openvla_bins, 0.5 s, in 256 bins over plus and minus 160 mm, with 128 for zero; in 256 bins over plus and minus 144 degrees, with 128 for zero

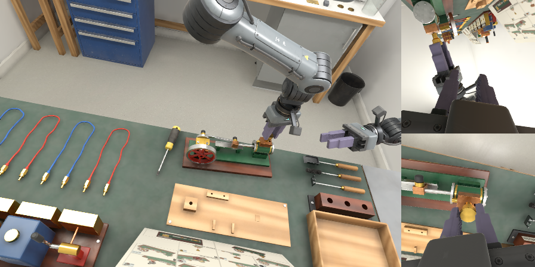R 235 2 817, -13 60 79, 96 -13 26, 24. L 395 22 752, -99 13 -4, 10 46 -88, 30. Base. Camera 768, 13 -60 -79

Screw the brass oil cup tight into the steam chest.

128 128 128 121 159 169 0 128 128 128 128 128 128 81 128 128 128
